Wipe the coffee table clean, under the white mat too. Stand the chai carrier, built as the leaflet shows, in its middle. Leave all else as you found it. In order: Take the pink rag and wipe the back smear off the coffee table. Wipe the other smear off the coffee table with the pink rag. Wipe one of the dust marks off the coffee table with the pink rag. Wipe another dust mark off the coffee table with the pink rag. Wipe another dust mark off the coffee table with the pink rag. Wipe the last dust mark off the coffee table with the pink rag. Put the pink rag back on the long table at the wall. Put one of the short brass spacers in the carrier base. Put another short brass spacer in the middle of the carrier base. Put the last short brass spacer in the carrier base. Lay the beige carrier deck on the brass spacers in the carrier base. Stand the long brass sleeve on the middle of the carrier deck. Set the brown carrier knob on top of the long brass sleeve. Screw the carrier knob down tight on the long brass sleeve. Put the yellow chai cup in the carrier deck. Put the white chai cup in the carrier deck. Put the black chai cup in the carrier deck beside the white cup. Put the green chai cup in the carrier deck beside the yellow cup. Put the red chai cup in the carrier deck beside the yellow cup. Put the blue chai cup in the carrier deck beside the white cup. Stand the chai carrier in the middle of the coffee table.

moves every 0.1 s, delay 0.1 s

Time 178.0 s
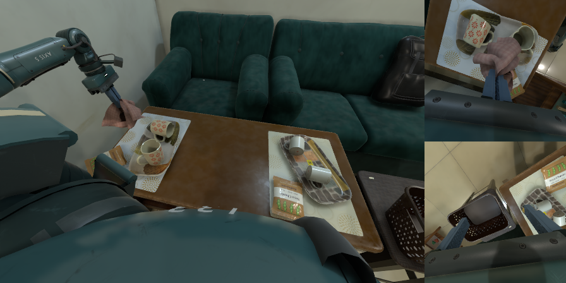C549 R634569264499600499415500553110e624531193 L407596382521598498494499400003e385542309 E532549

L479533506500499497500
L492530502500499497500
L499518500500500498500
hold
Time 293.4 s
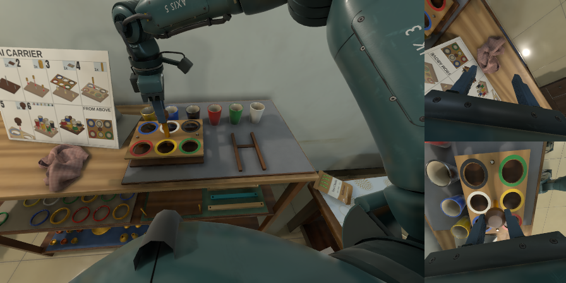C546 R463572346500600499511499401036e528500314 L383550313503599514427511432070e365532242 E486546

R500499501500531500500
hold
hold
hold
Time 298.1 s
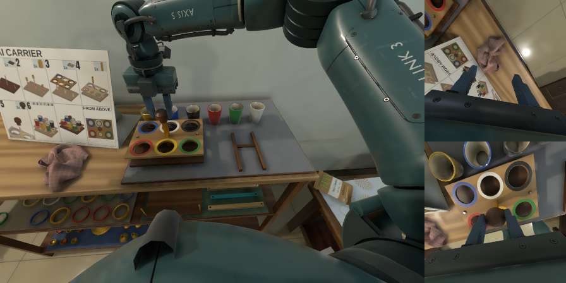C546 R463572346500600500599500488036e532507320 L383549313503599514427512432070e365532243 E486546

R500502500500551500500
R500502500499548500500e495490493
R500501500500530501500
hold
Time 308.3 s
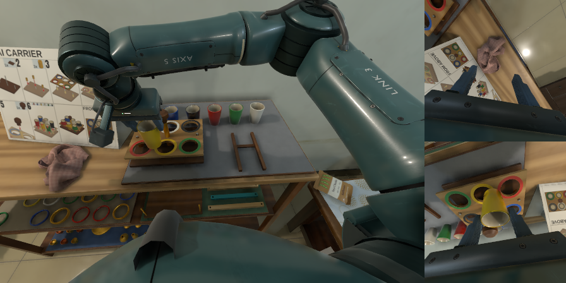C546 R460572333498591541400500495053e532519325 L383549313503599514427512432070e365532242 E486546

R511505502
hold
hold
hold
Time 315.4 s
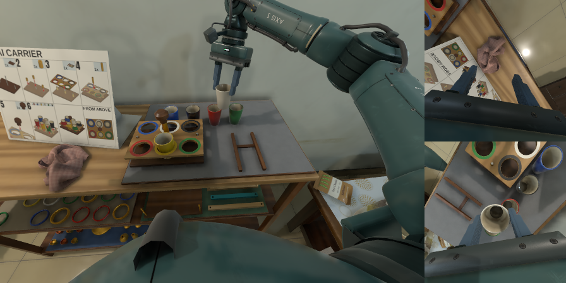C546 R503566369486597479418500557051e562529329 L383549313503599514427511432070e365532242 E486546

R452500487500495501500e464498503
R453500487500496500500e463497500
R452500487500496500500
R453500487500495500500
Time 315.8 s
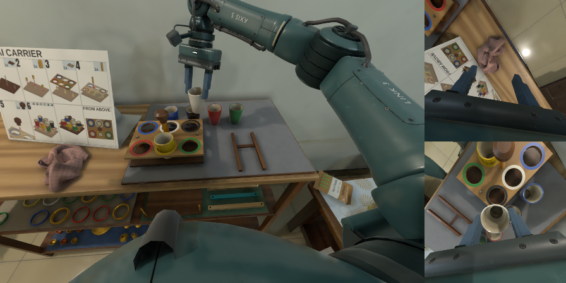C546 R484566364487597478415500552051e550528329 L383549313503599514427511432070e365532242 E486546

R454504488500495500500
R456509488500496500500
R471517492500497500500
R486522496
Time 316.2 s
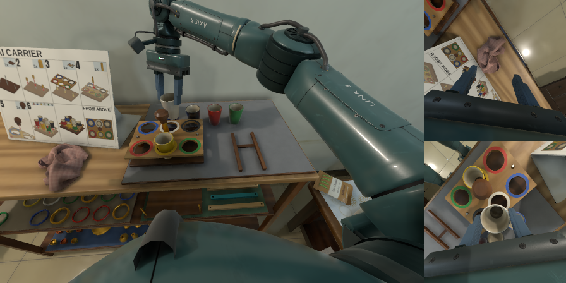C546 R465569359489597477411501546051e530528326 L383549313503599514427511432070e365532243 E486546

R496515499
R499505500
hold
hold
hold
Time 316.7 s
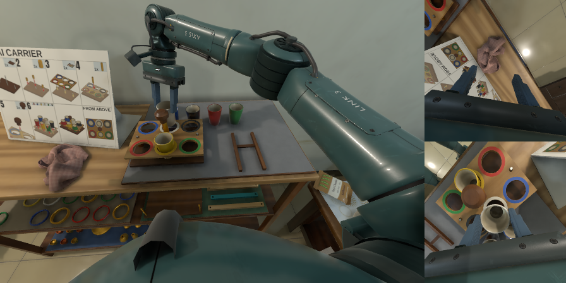C546 R463574359489597477411500545051e527531326 L383549313503599514427511432070e365532242 E486546

hold
R500507497
R500516495500500501500
R500521496
R500521498
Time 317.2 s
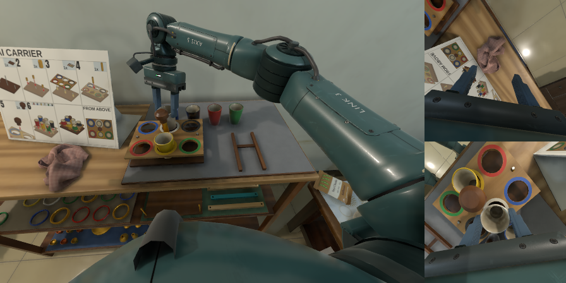C546 R463579357488597477411500545051e529533327 L383549313503599514427511432070e365532242 E486546

R499517499
R500512499
hold
R500501500
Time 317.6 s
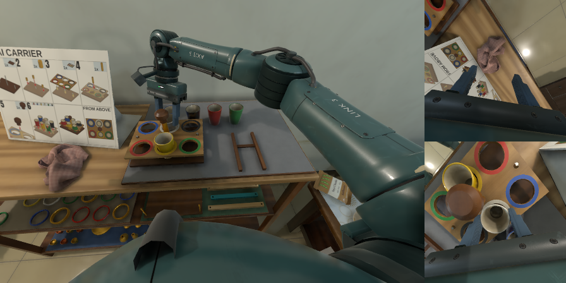C546 R463586357488596477411500546051e531538328 L383549313503599514427511432070e365532242 E486546

hold
hold
R500500500501500500510
hold
hold
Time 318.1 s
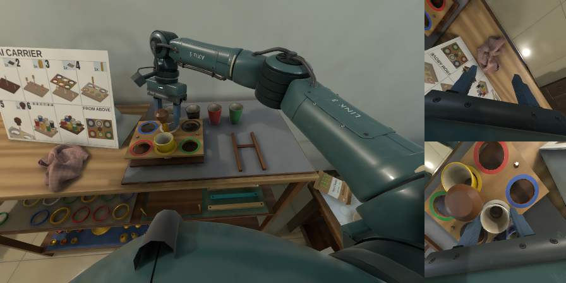C546 R462586357488597478411499546061e531537328 L383549313503599514427511432070e365532242 E486546

hold
R501492501
R501479501
R504471504500499499509
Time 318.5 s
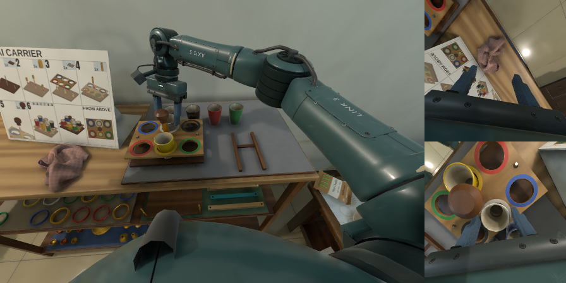C546 R463581357488597478411499546061e531535327 L383549313503599514427511432070e365532242 E486546

R510469510502498499500
R516475515505495498500
R520484520508491497500
R522494522510489496500
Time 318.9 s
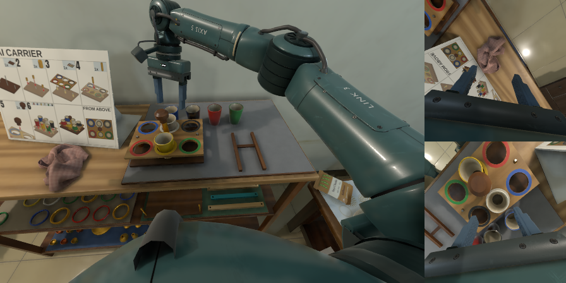C546 R468571362491598482408499540070e531530327 L383549313503599514427511432070e365532243 E486546

R524501524511489496500
R523508523510490497500
R520516521509491497500
R514523515506494498500
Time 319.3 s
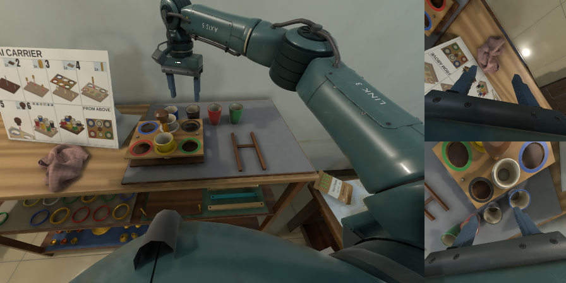C546 R478573372498600497403499525070e536528328 L383549313503599514427511432070e365532243 E486546

R508526508
R504520503
R501509501
hold
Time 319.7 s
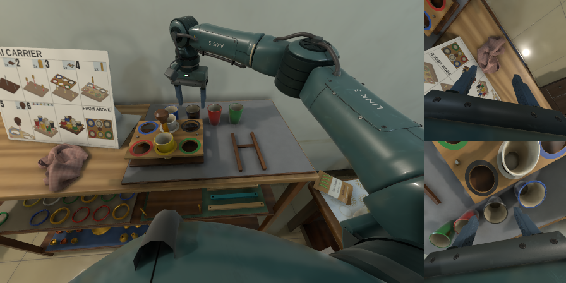C546 R481582375500600500402500521070e540532329 L383549313503599514427511432070e365532242 E486546

hold
R500506500
R500513501
R500515502
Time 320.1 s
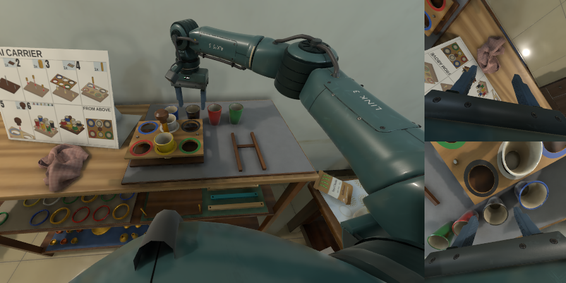C546 R481584375500600500402500521070e540533329 L383549313503599514427511432070e365532243 E486546

R500513501500500499460
R500509500500500499460
R500505501500500500460
R500502501500500500460
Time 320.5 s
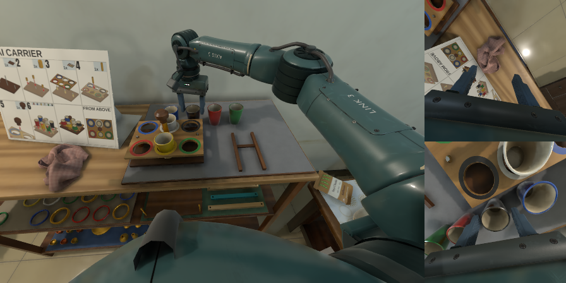C546 R481589376500600500402500521053e540536329 L383549313503599514427511432070e365532243 E486546

R500500500500500500460
R500500500500500500490
R500500500500500500490
R500500500500500500490
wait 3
R500484500
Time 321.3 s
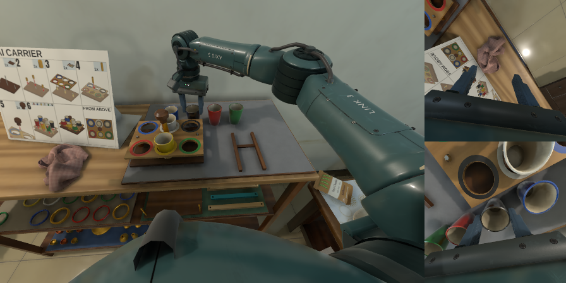C546 R481589376500600500402500521051e539536329 L383549313503599514427511432070e365532243 E486546

R500466499
R500454497
R500452494500501500500
R500461490500506500500
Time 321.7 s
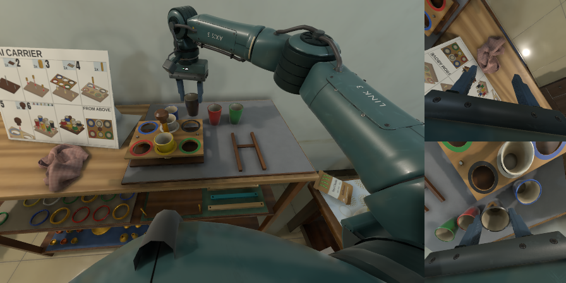C546 R481574375500600500402500521051e539530329 L383549313503599514427511432070e365532243 E486546

R500475487500512500500
R500486485500516500500
R499492483500518500500
R499497482499518501500
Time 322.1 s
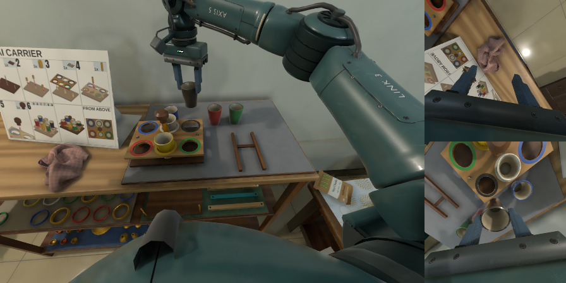C546 R481563368500600501410500543051e542523328 L383549313503599514427511432070e365532243 E486546

R500500481499518501500
R500506482500517500500e510498501
R499513485500516500500e509501501
R499522489499510500500e508508502
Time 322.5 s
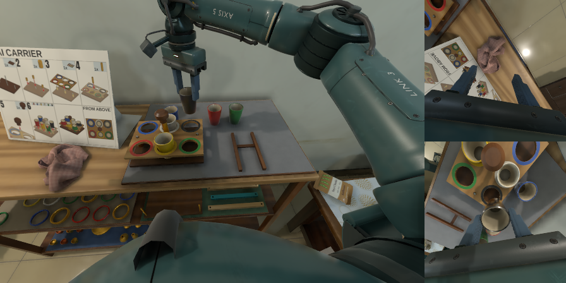C546 R481565361500600501422500563051e546522328 L383549313503599514427511432070e365532243 E486546

R500527494
R500518498
R500506499
hold
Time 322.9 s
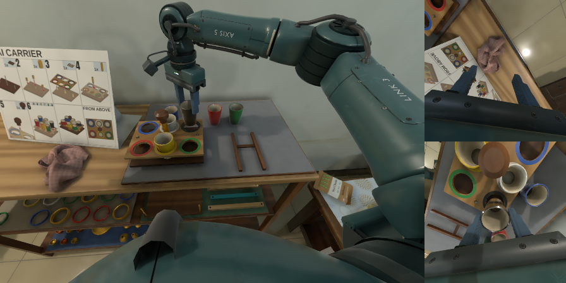C546 R481574359500600500426500567051e549526329 L383549313503599514427511432070e365532242 E486546

hold
R501508500
R501517500
R501523500
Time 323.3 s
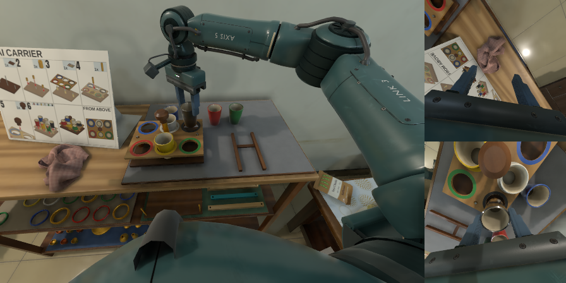C546 R481576359500600500426500567051e549527329 L383549313503599514427511432070e365532243 E486546

R500523500
R500519500
R500512500
R500506500
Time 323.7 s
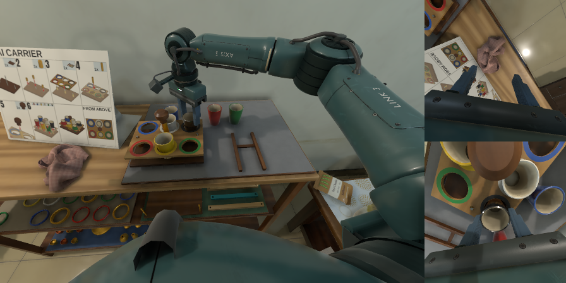C546 R481585359500600500426500567051e550532330 L383549313503599514427511432070e365532242 E486546

hold
hold
R500501500500500500510
hold
hold
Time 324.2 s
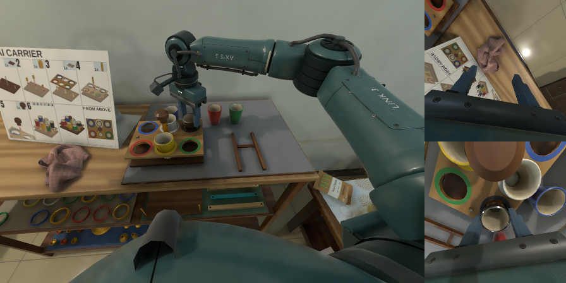C546 R481586359500600500426500567052e550532330 L383549313503599514427511432070e365532243 E486546

hold
R501491500
R502476501
R510467505500500500509
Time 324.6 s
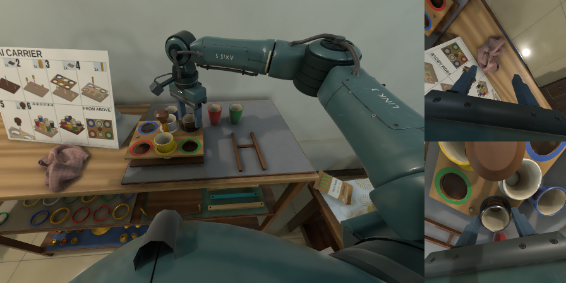C546 R481585359500600500426500567061e550532330 L383549313503599514427511432070e365532242 E486546

R523466511
R535474518
R543487522
R546496523
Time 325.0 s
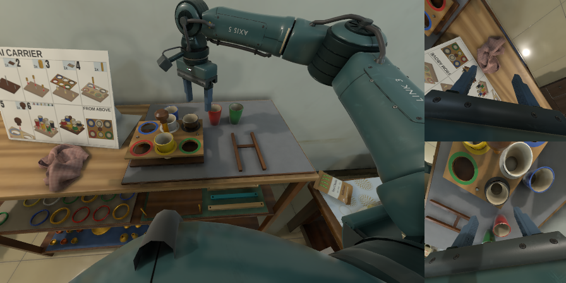C546 R491572363500600500426500567070e556526329 L383549313503599514427512432070e365532243 E486546

R547499523
R546505522
R543514521
R533522517501500500500
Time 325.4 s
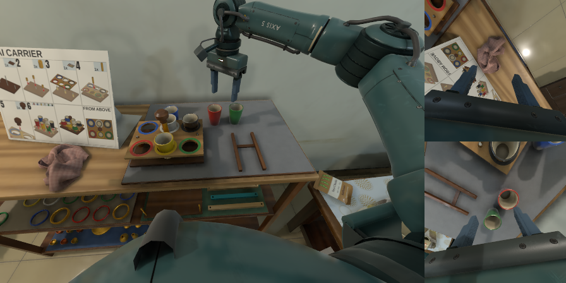C546 R511571373500600500426500567070e569527327 L383549313503599514427512432070e365532243 E486546

R519528509
R507523503
R501511501
hold
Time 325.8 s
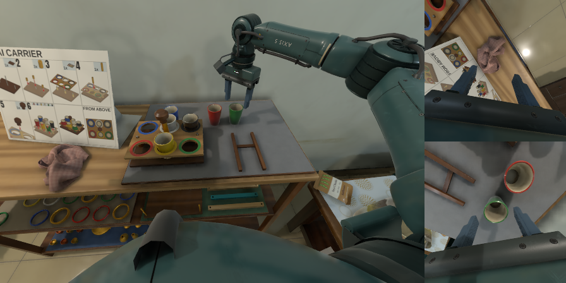C546 R521582378499600500426499567070e575533326 L383549313503599514427511432070e365532242 E486546

R500500500
hold
R500504500
R500510501
